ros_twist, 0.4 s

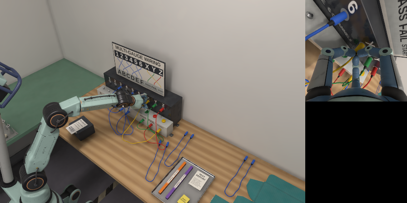R 709 -159 155, 77 0 -64, 32 -87 39, 6, tips 0 -10 132, 10 6 130, -10 4 132. Base. Camera -168 -976 1186, 58 50 -65, 64 -77 -3

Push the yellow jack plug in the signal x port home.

twist: {linear: {x: -0.015, y: 0.001, z: 0.003}, angular: {x: 0.00, y: 0.00, z: 0.00}}
gripper: {position: 0.010}
thumb: {thumb_x: 0.000, thumb_y: -0.018, thumb_z: 0.005}
index: {index_x: 0.011, index_y: 0.006, index_z: 0.005}
middle: {middle_x: -0.021, middle_y: 0.012, middle_z: 0.006}
cmd_vel: {linear: {x: 0.001, y: 0.000}, angular: {z: 0.000}}
